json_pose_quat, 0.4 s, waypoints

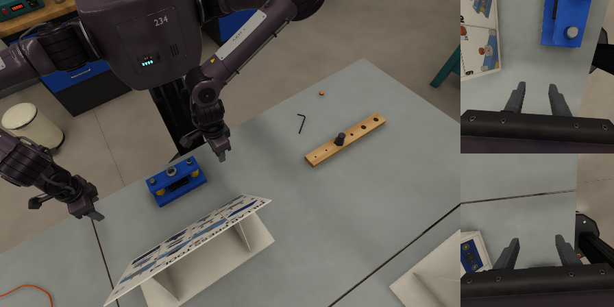R 360 -368 123, 0 0 -100, -100 -8 0, 60. L 374 45 148, 0 -1 -100, -100 -8 0, 38. Base. Camera 817 -53 856, -51 16 -85, 43 90 -9
{"right": {"position": [0.360, -0.368, 0.123], "rotation": [0.001, -0.736, 0.677, 0.001], "gripper": 0.060}, "left": {"position": [0.374, 0.045, 0.148], "rotation": [0.002, 0.736, -0.677, 0.002], "gripper": 0.038}, "base": [0.000, 0.000, 0.000]}

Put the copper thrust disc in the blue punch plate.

{"right": {"position": [0.360, -0.367, 0.122]}, "left": {"position": [0.373, 0.191, 0.134], "rotation": [0.002, 0.736, -0.677, 0.001]}}
